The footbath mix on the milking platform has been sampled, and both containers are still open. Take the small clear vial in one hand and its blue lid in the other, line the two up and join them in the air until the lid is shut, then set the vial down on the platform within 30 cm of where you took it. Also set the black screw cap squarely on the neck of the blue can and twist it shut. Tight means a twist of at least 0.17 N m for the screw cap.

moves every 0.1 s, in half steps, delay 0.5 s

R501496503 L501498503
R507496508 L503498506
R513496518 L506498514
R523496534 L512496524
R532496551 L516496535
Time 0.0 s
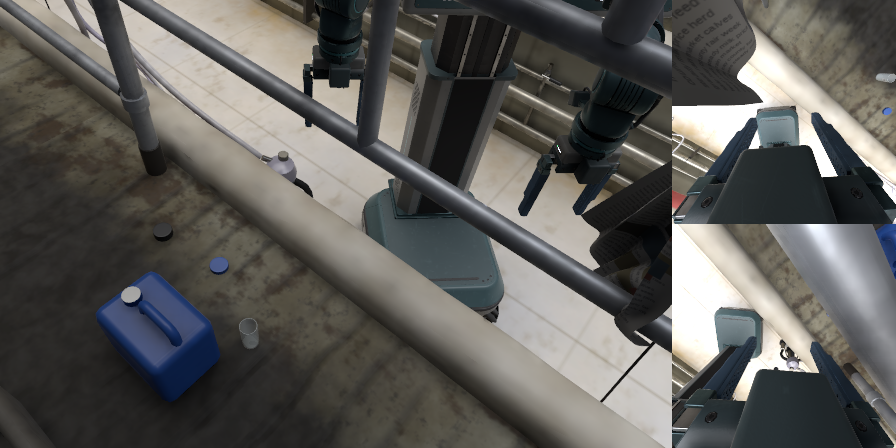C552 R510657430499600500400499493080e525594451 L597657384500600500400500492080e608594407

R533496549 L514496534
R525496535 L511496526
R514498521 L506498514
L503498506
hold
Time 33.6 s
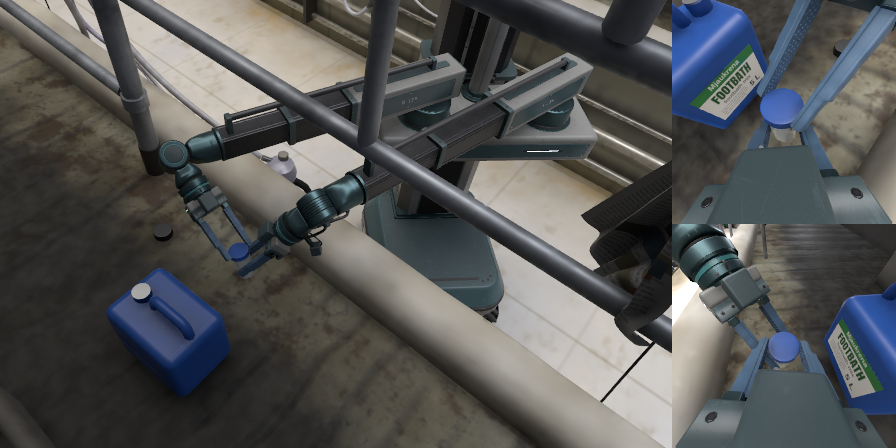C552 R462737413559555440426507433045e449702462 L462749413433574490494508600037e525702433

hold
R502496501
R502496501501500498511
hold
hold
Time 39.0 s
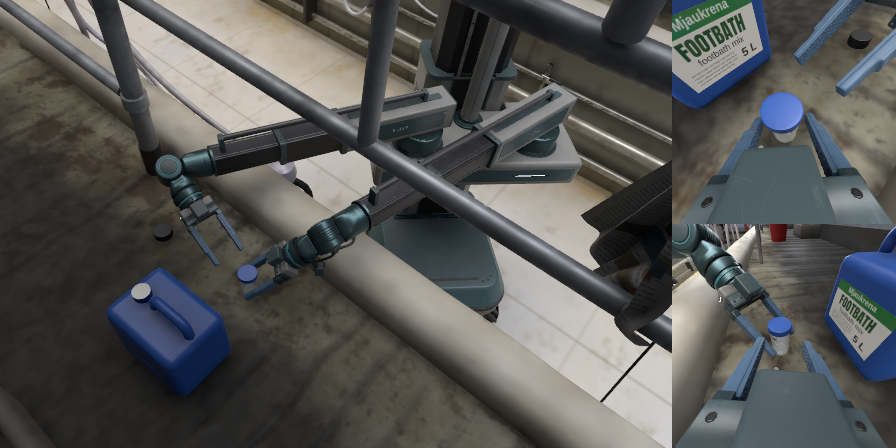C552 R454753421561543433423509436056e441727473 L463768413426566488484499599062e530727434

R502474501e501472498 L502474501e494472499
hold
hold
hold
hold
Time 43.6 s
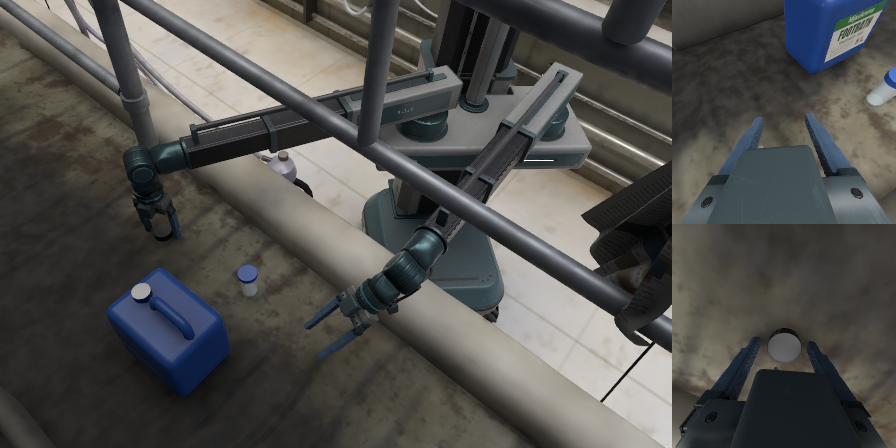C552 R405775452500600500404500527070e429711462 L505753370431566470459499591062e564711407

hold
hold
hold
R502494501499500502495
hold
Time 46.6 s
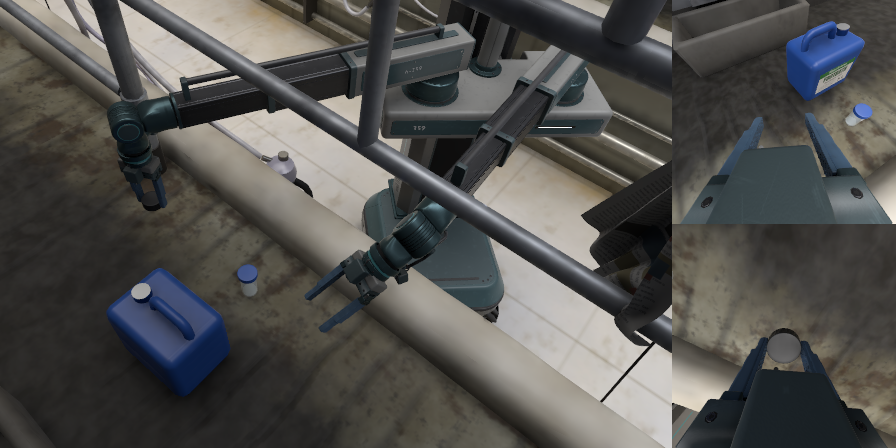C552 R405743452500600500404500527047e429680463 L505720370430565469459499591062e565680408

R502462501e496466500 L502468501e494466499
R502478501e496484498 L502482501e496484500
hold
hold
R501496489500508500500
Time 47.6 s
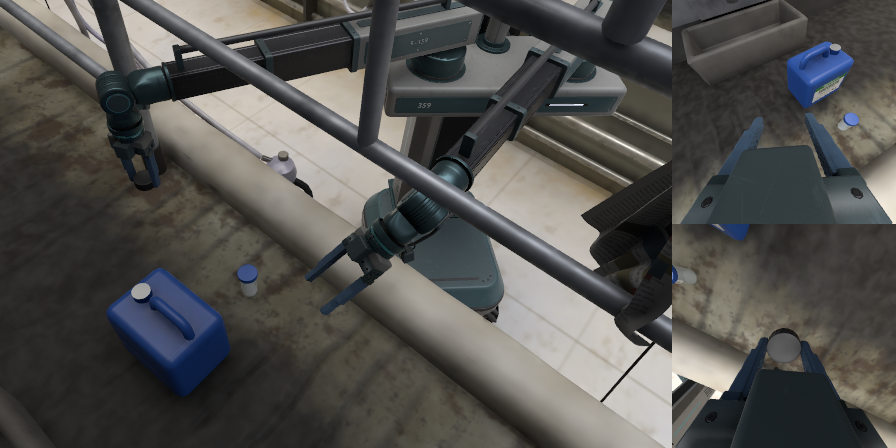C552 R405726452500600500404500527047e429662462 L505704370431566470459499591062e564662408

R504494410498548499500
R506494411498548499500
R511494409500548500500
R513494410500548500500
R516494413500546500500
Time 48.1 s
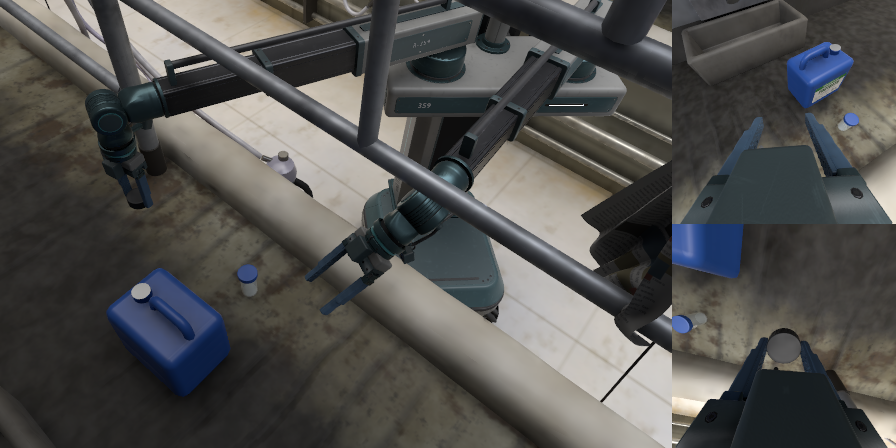C552 R405726439500600500413500550047e428663448 L505704370431566470459499591062e564663408

R516494418498544499500
R514494438498532499500
R510494463500520500500
R507494483500510500500
hold
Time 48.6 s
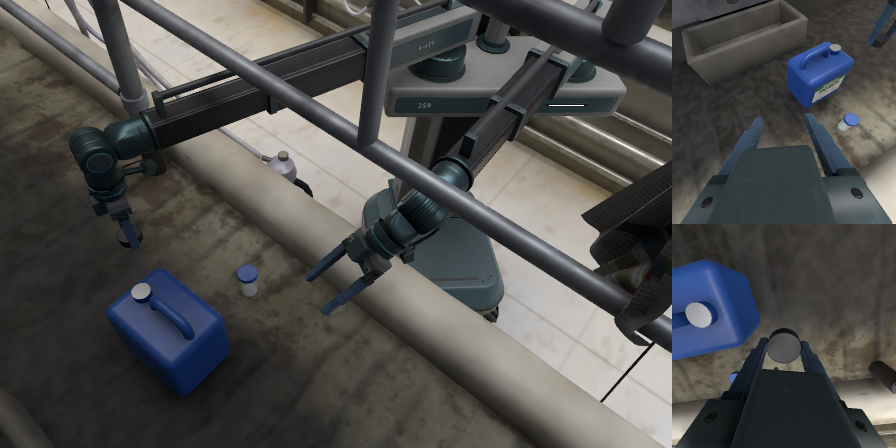C552 R406726410500600500449500586047e428663425 L505704370431566470459499591062e564663408

hold
hold
hold
R507494490
R516494479
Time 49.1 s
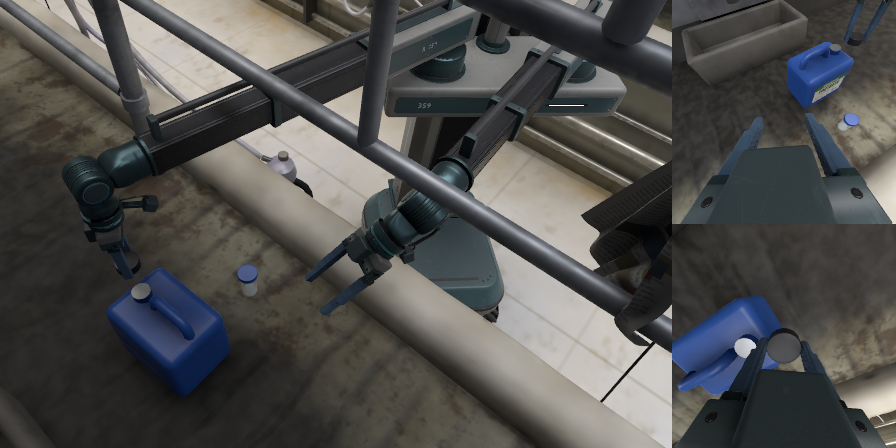C552 R409726395500600500473500596047e430663411 L505704370431566470459499591062e564663408

R526494464
R531494458
R530494459
R525494470
R517494480
R510494489
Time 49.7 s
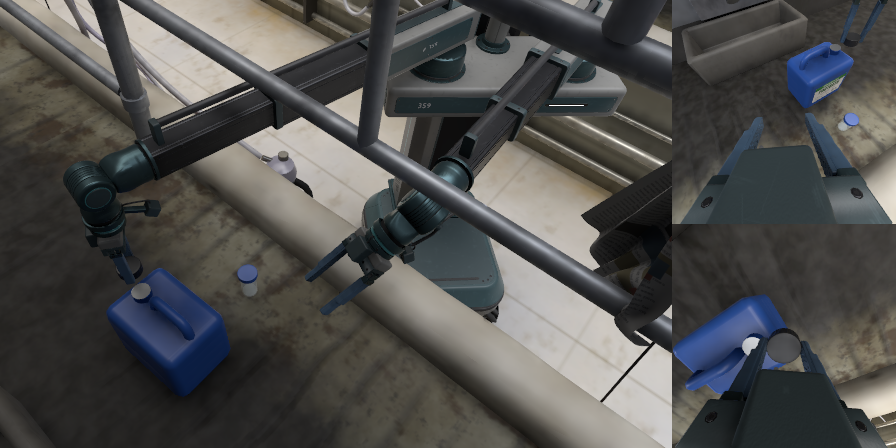C552 R411726392500600500473500596047e431663409 L505704370431566470459499591062e564663408

R504494497
hold
hold
hold
hold
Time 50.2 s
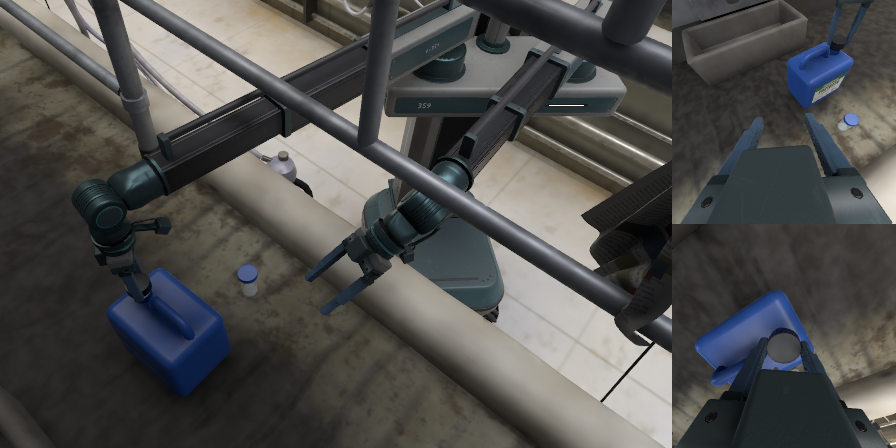C552 R417726383500600500473500596047e437663400 L505704370431566470459499591062e564663408

R501504503e498510499 L501504503e497510501
R501516503e498522499 L501518503e497522501
R502524501e498530499 L502526501e497530501
R502520501e501524498 L502522501e498524499
hold
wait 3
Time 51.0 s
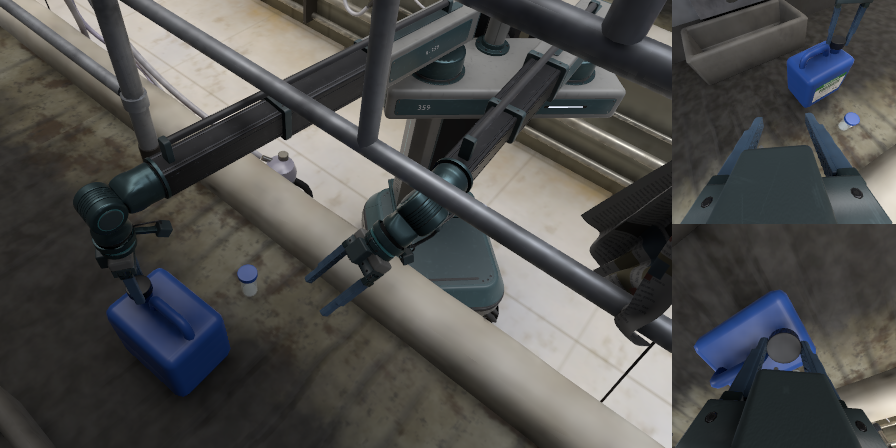C552 R418727382500600500473500596047e437665400 L505706370431566470459499591062e564665408

R501494503500540500500
R500494504500582500500
R501494503500598500500
R499494502502600501500
R500494504502604501500
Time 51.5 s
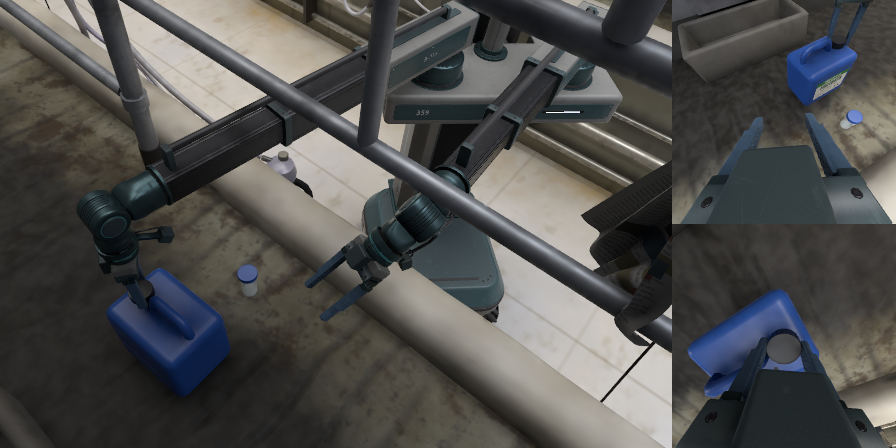C552 R418731382501600500473500596047e437668399 L505710370431566470459499591062e564668408

R501494503500604500500
R500494504501604498500
R498494504501602498500
R498492504501598498500
R499492502501586498510
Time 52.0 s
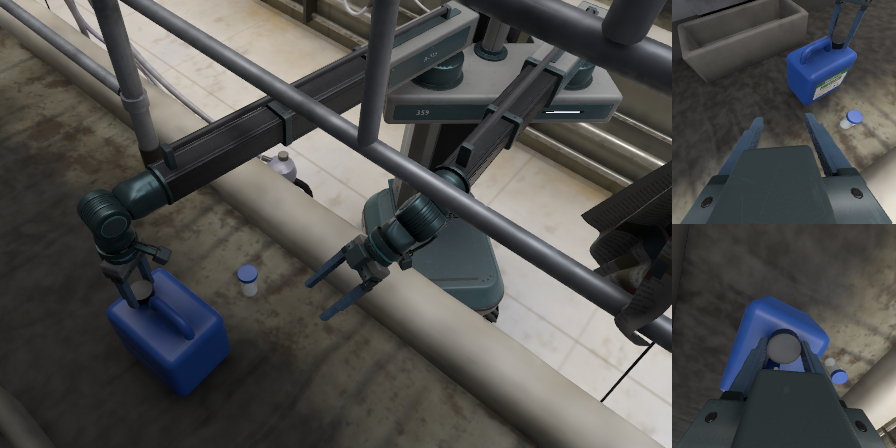C552 R418731382500600500540500592047e437668400 L505710370431566470459499591062e564668408

R499492502501552498500
R499492502501518498500
hold
R501492503500500500500
hold
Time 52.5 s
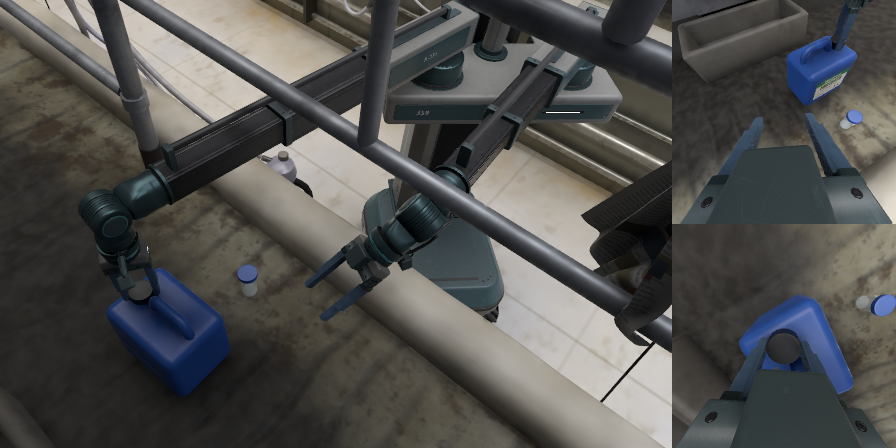C552 R418731382500600499598500519047e438668400 L505710370431566470459499591062e564668408

R504494502500494500500
R502494501500464500500
R502494501500432500500
R502494501500410500500
R501494503499400502500
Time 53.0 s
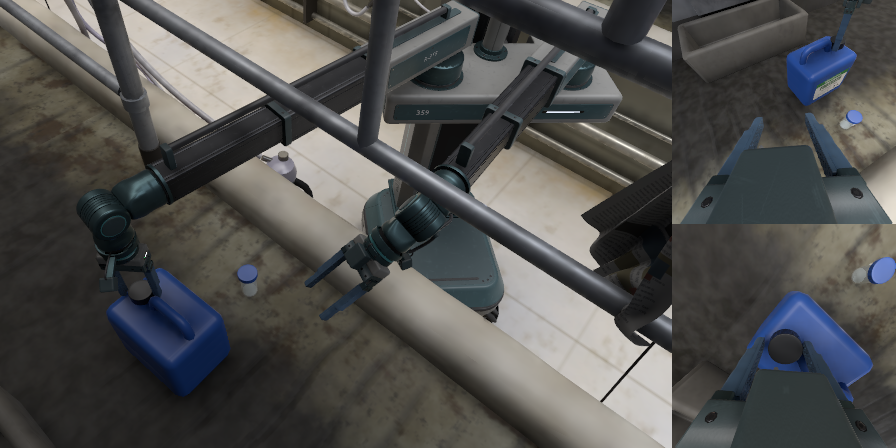C552 R417731382500600500600500496057e437668400 L504710370431566470459499591062e564668408

R501494503499396502500
R503494504500396500500
R504494502500396500500
R502494501500396500500
R502494501499400502500
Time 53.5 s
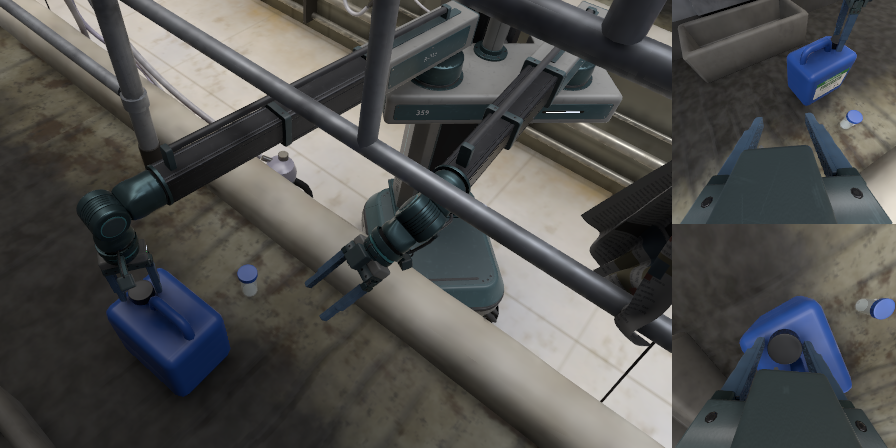C552 R417731382500600500592500540057e437668399 L505710370431566470459499591062e564668408

R501494503497408501500
R501494503500442500500
R501494503500480500500
hold
R502494501500500500486
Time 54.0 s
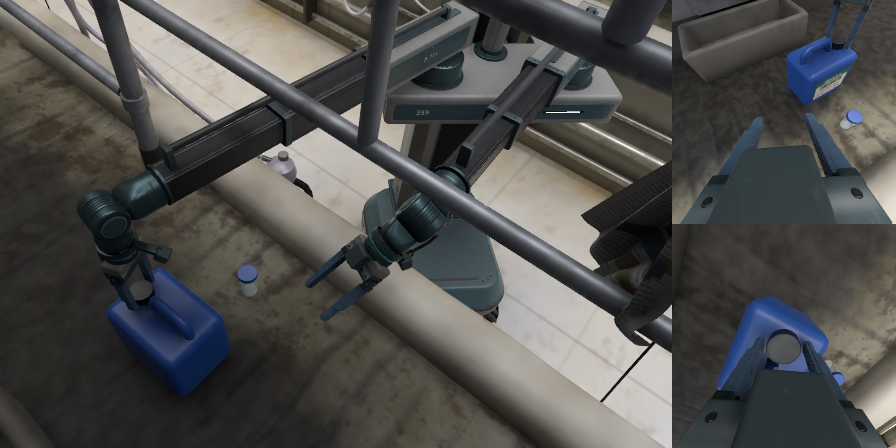C552 R418731382500600500527500596057e437668399 L505710370431566470459499591062e564668408

hold
hold
hold
hold
hold
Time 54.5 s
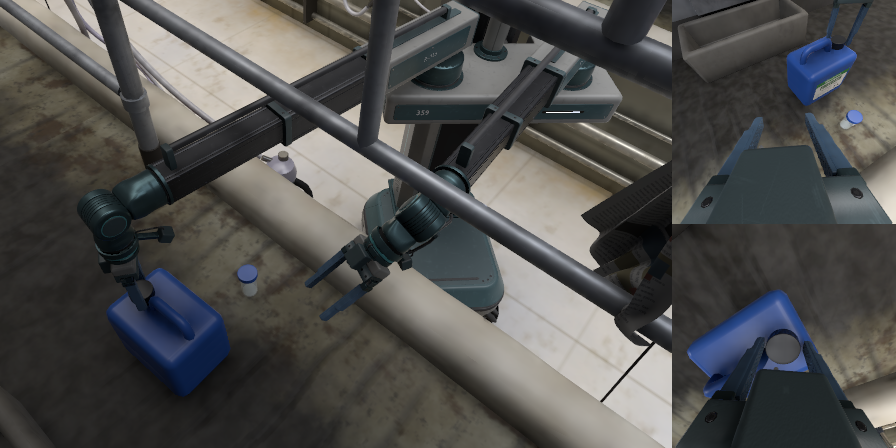C552 R418731382500600500473500596057e437668400 L505710370431566470459499591062e564668408

R501494503500506500500
R501494503500540500500
R501494503500576500495
R501494503500594500500
R501492503500602500500
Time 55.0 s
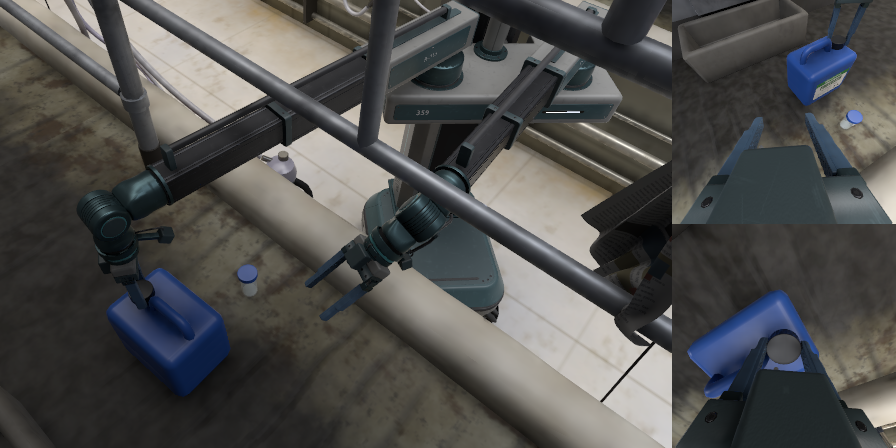C552 R418731382500600500473500596047e437668399 L505710370431566470459499591062e564668408

R501492503500606500500
R501492503501606498500
R501492503501602498500
R501492503501602498500
R501492503501598498500
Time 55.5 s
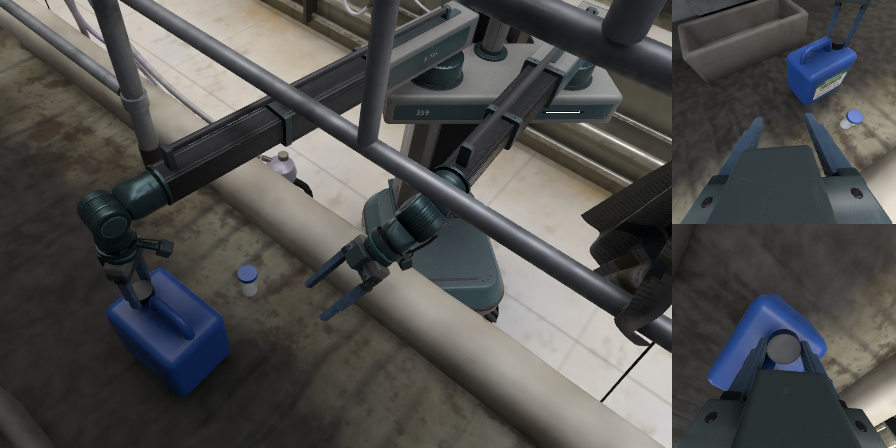C552 R418731382500600500511500599047e437668400 L505710370431566470459499591062e564668408

R499492502501588498500
R499492502500552500500
R499492502500518500500
hold
hold
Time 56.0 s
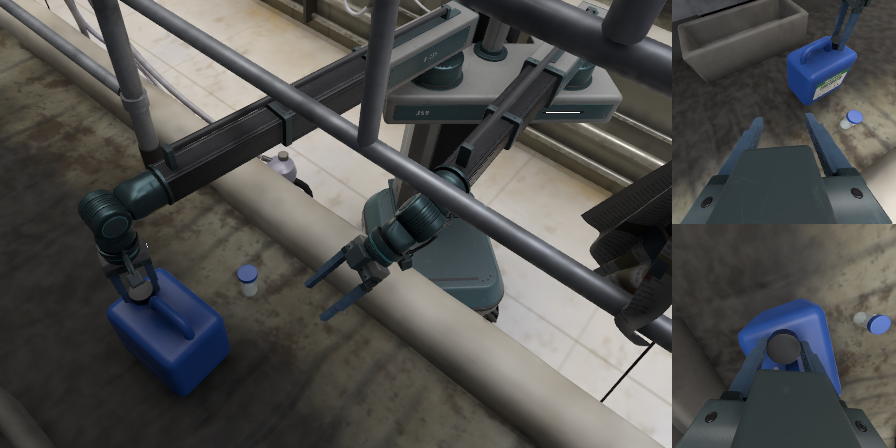C552 R418732382500600500593500537047e438668400 L505710370431566470459499591062e564668408

R499492502500500500510
R499492502500500500509
hold
hold
hold
hold
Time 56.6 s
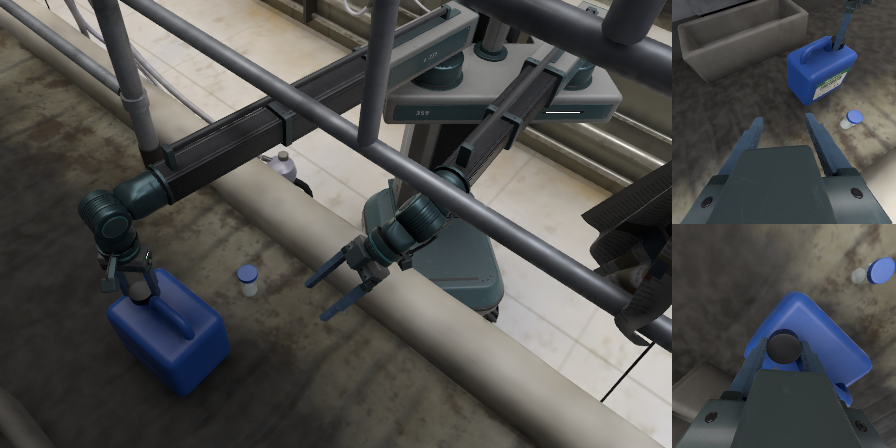C552 R418732382500600500600500496047e438668400 L505710370431566470459499591062e564668408

R502494501500480500500
R502494501500446500500
R502494501499420502500
R502494501499404502500
R504494502500398500500
